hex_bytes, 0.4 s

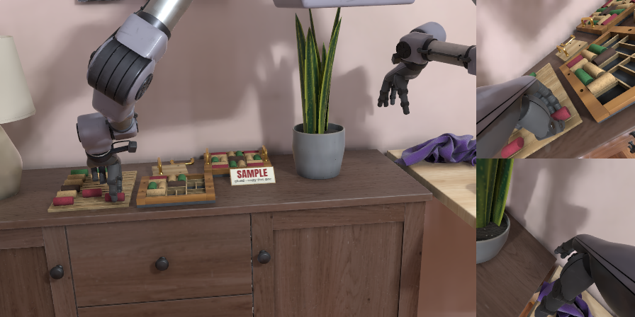R 434 313 1485, -1 100 0, -28 0 96, 96, tips 15 -12 123, 26 105 124, 5 106 125, -16 106 122, -40 102 103. L -329 471 1263, 0 100 0, 11 0 -99, 18, tips 15 -30 124, 22 -62 125, 5 -63 125, -11 -40 63, -27 -38 57. Base. Camera 499, -1 29 96, 100 3 0

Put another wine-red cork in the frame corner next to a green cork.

8008008008008008000008008008008008008008008008008008008008008008009947355C98677BB80EF898008008007F380E7F88008008007FF7FF7D67FF8007EB800800800
